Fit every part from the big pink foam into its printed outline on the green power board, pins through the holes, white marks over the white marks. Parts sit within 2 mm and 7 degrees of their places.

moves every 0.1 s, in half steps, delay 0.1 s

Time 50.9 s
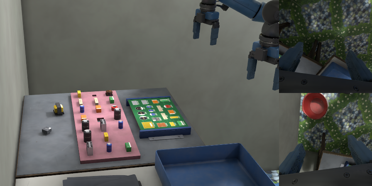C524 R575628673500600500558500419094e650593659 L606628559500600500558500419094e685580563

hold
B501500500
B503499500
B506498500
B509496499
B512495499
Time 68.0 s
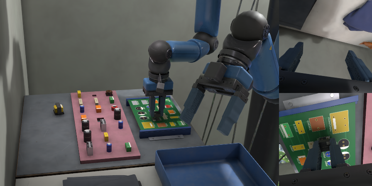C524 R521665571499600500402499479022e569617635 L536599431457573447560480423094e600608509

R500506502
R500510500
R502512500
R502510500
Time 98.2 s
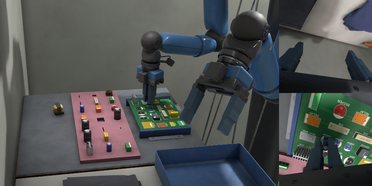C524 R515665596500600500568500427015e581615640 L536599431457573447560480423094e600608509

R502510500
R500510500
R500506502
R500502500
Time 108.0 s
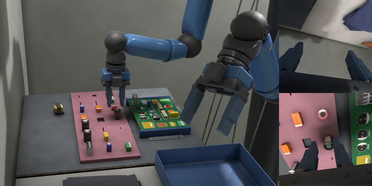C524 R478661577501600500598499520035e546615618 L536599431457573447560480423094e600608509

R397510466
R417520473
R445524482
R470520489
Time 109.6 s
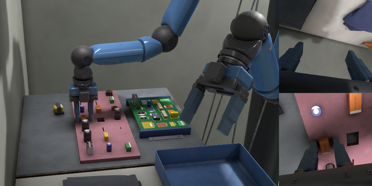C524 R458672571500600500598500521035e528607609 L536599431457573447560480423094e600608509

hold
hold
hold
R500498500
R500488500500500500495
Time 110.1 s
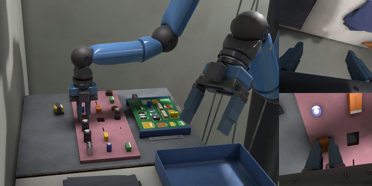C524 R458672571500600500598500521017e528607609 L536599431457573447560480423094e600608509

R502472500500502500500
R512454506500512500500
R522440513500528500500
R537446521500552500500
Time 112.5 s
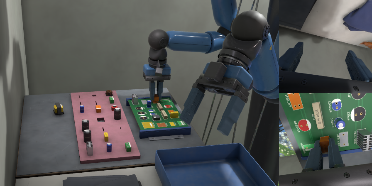C524 R522666608500600500402500479017e593612644 L536599431457573447560480423094e600608509

hold
R500500502
R498500504500500502500
R498502502
R500506500
R500510500
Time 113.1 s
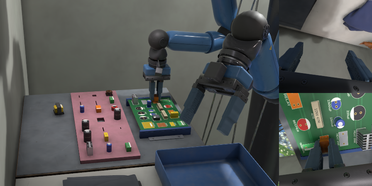C524 R522667608499600500402499479017e594611644 L536599431457573447560480423094e600608509

R500510502
R500500500
hold
hold
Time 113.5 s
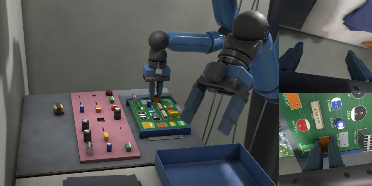C524 R522667608499600500402499479017e594611644 L536600431457573447560480423094e600609509

hold
hold
hold
R500504502500500500490
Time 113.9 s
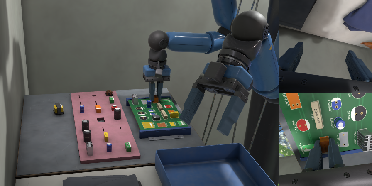C524 R522667608499600500402499479017e594611644 L536599431457573447560480423094e600608509

R500508502
R500514502
R500518500
R500522500
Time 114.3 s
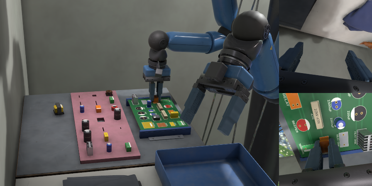C524 R522668608499600500402499479017e594611643 L536599431457573447560480423094e600608509

R500526500
hold
R500518500
R500510500
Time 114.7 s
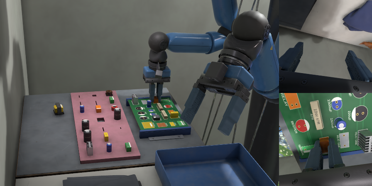C524 R522669608499600500402499479017e593612643 L536599431457573447560480423094e600608509

R500502500
hold
R500500500
hold
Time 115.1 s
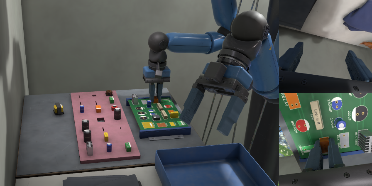C524 R522669608500600500402500479017e594612644 L536599431457573447560480423094e600609509

hold
R500500500498500500510
R500500500498500500507
hold
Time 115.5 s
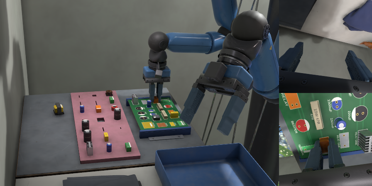C524 R522669608499600499402499479017e594611643 L536599431457573447560480423094e600608509

hold
hold
hold
R500494500
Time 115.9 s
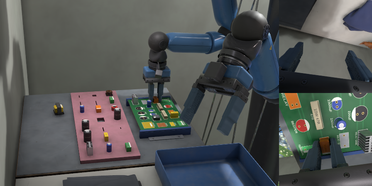C524 R522669608499600499402499479024e594611643 L536599431457573447560480423094e600608509

R500484500
R500472500
R498460500
R488462498500498500516
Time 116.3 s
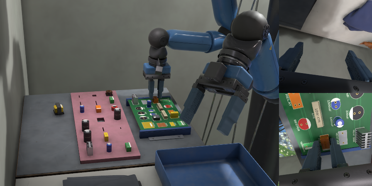C524 R522663608499600499402499479024e594612643 L536599431457573447560480423094e600608509

R472478491500496500500
R453492482500490500500
R433498475502486498500
R413500469500484498500
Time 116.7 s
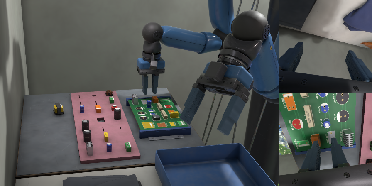C524 R512660605500600500404500472039e583615638 L536599431457573447560480423094e600608509

R397500464500480500500
R399502466500480500500
R413506469500482500500
R433514475500486502500
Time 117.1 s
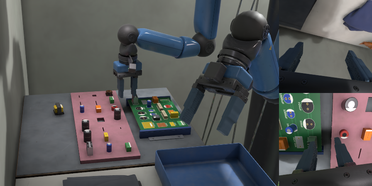C524 R490661597501600500409501459040e562617628 L536600431457573447560480423094e600608509

R455526484500490502500
R474530491
R490524496
R498514500
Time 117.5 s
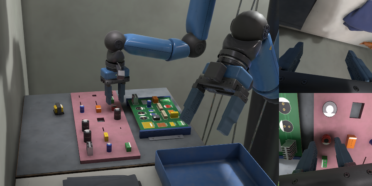C524 R483667594500600500411500455040e556617626 L536599431457573447560480423094e600608509

hold
hold
hold
R500506500500504500500
R500514500500510500500
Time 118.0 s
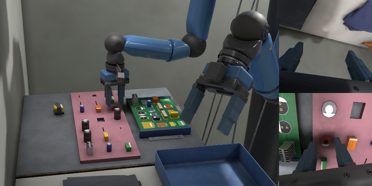C524 R483667595500600500411500455040e557617626 L536599431457573447560480423094e600608509

R500520500500508500500
R500520500500504500500
R500514500
R500508500500500500479
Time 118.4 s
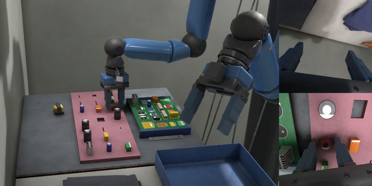C524 R483671595500600500409500460040e557617626 L536599431457573447560480423094e600608509

R500504500
hold
hold
hold
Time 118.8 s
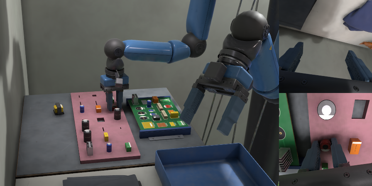C524 R483672595500600500409500459022e557617626 L536599431457573447560480423094e600608509

hold
R502498500500500500496
R502488500
R502476500
R512456500500490500500
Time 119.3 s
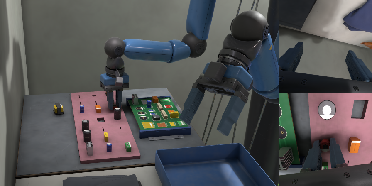C524 R484669595500600500409500459022e557617626 L536599431457573447560480423094e600608509

R528442503500474500500
R552446504500452500500
R574460507500432500500
R592478508500416498500
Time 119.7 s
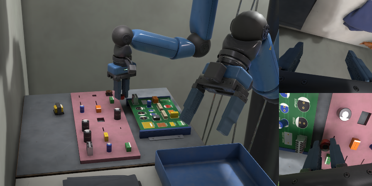C524 R494658595499600500428499431022e565617629 L536600431457573447560480423094e600608509

R602492508500406498500
R604500508500402500500
R602502508500404500500
R598508508500408498500
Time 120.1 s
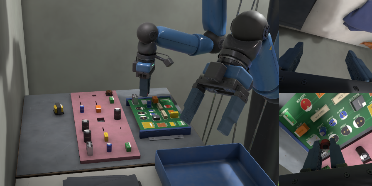C524 R517657597499600500492500400022e582615641 L536599431457573447560480423094e600608509

R590516508500416498500
R570528507500434500500
R548536506498454500500
R524532503498476498500
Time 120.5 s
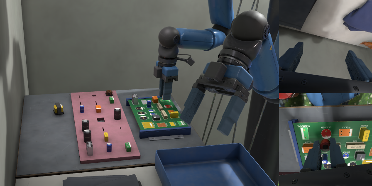C524 R533663599500600500543500410022e591610654 L536599431457573447560480423094e600608509

R508522500
hold
R500502500
hold
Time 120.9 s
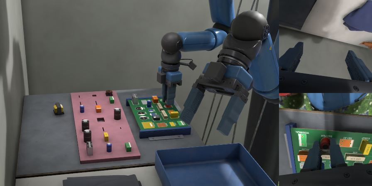C524 R534666599500600499546499411022e591610654 L536599431457573447560480423094e600608509

R500500500
hold
R498500498502510502500
R496502498502518502500
R498506498502514500500
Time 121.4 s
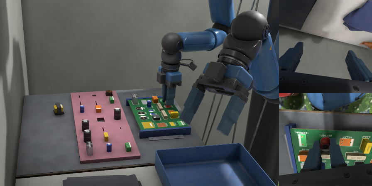C524 R533666598499600500539500408022e590610654 L536599431457573447560480423094e600608509

R500510500
R500510500
R500510500
hold
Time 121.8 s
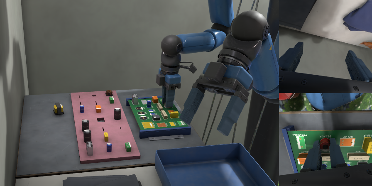C524 R533669598500600501537501407022e590610654 L536599431457573447560480423094e600608509

hold
R500500500
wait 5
R500500500500500500510
R500500500500500500507
hold
hold
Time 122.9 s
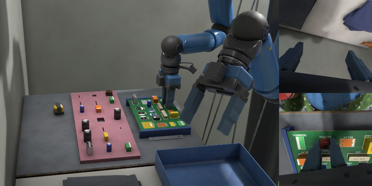C524 R533669598500600501537501407031e590610654 L536599431457573447560480423094e600608509

R500494500
R500484500
R500472500
R498462500
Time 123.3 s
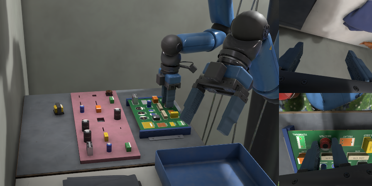C524 R533666598500600501537501407029e590610654 L536599431457573447560480423094e600608509

R490466496500498500513
R474480489
R455492478500498500500
R435500469500496500500
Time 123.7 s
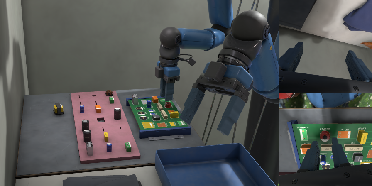C524 R529660596500600501538501408041e586613649 L536599431457573447560480423094e600608509

R415500461500494500500
R400500454500494500500
R394500452498494500500
R396498454498494500500
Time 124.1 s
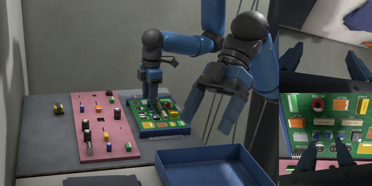C524 R509661587500600500542500409042e570617633 L536599431457573447560480423094e600608509

R408498458500496500500
R425498465500496500500
R447500476500496502500
R467504485
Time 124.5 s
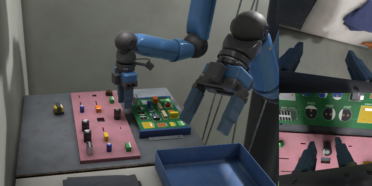C524 R490661579501600500545499411042e554616622 L536600431457573447560480423094e600608509

R484506493
R494502498
hold
hold
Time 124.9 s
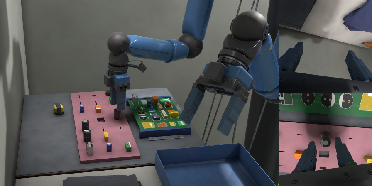C524 R487661577500600500546500411042e553616621 L536599431457573447560480423094e600608509

R500508500
R500516500
R500522500
R500522500
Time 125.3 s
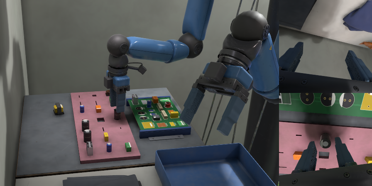C524 R487665577500600500546500411042e553616621 L536599431457573447560480423094e600608509

R500516500
R500510500
R500504500
hold
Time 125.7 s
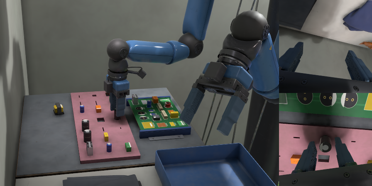C524 R487667577500600500546500411042e553616621 L536599431457573447560480423094e600608509

R500500500500500500479
hold
hold
hold
R502496500
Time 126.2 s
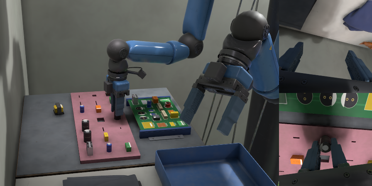C524 R487667577500600500546500411024e553616621 L536599431457573447560480423094e600608509

R502486500
R502476500500500500496
R514468499
R530468495
